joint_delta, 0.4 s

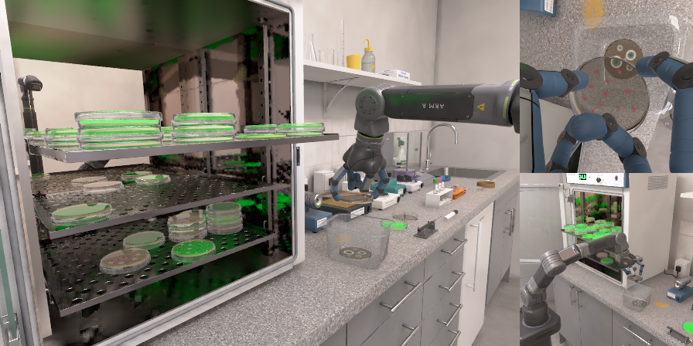R joints 90 40 88 81 128 -75 30, 494 -337 183, 32 -23 -92, -74 54 -40, 0, tips 0 -34 142, 50 0 146, 0 -21 94, -50 0 146. Camera 86 379 366, 73 -67 -15, -68 -73 -3

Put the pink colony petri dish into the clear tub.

R478535451511463550510500t500500500i495500500m500500500r505500500
